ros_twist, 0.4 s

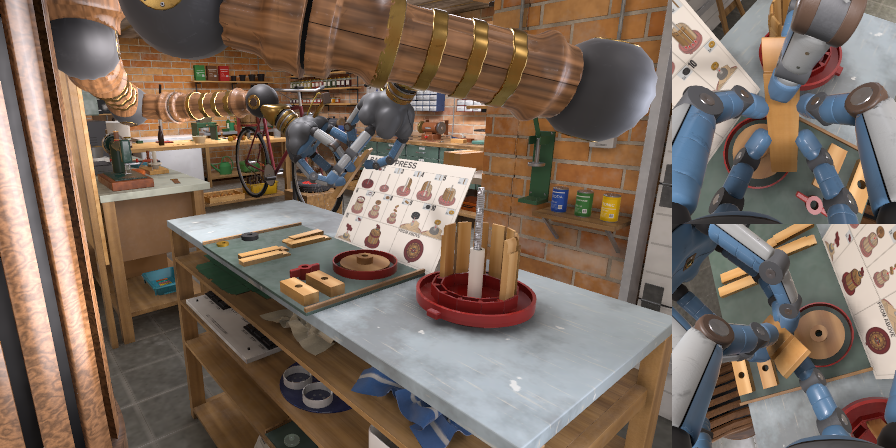R 601 46 310, 6 65 -76, 38 -72 -59, 21, tips 0 -21 178, 146 0 158, 0 20 177, -144 0 159. L 585 81 273, 37 -71 -59, -45 -70 55, 38, tips 0 30 177, 30 -3 177, 4 -28 177, -28 2 177. Base. Camera -117 -721 439, 61 74 -27, 77 -64 -2

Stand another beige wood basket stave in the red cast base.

right_twist: {linear: {x: -0.001, y: 0.003, z: -0.003}, angular: {x: -0.01, y: 0.01, z: 0.01}}
right_gripper: {position: 0.011}
right_thumb: {thumb_x: 0.000, thumb_y: 0.018, thumb_z: 0.000}
right_index: {index_x: 0.000, index_y: 0.000, index_z: 0.000}
right_middle: {middle_x: 0.000, middle_y: -0.017, middle_z: -0.001}
right_ring: {ring_x: 0.000, ring_y: 0.000, ring_z: 0.000}
left_twist: {linear: {x: 0.000, y: -0.001, z: 0.000}, angular: {x: 0.00, y: 0.00, z: 0.00}}
left_gripper: {position: 0.023}
left_thumb: {thumb_x: 0.000, thumb_y: 0.000, thumb_z: 0.000}
left_index: {index_x: 0.000, index_y: 0.000, index_z: 0.000}
left_middle: {middle_x: 0.000, middle_y: 0.000, middle_z: 0.000}
left_ring: {ring_x: 0.000, ring_y: 0.000, ring_z: 0.000}
cmd_vel: {linear: {x: 0.000, y: 0.000}, angular: {z: 0.000}}
